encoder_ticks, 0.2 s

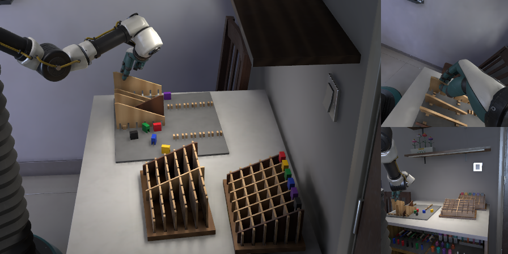R joints 44 4 59 48 -95 -44, 561 -121 143, -30 25 -92, 56 83 5, 0, tips 15 38 124, 23 52 126, 6 53 126, -10 40 60, -21 40 54. Torso joints 442. Base. Camera -383 -1709 1067, 52 67 -53, 79 -62 -1
2546,2095,2723,2595,966,1551,0,15,38,124,23,52,126,6,53,126,-10,40,60,-21,40,54,442,0,0,2048

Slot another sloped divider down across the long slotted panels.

2553,2099,2810,2609,900,1622,0,17,55,118,21,44,122,5,45,122,-10,41,58,-21,41,52,442,0,0,2048
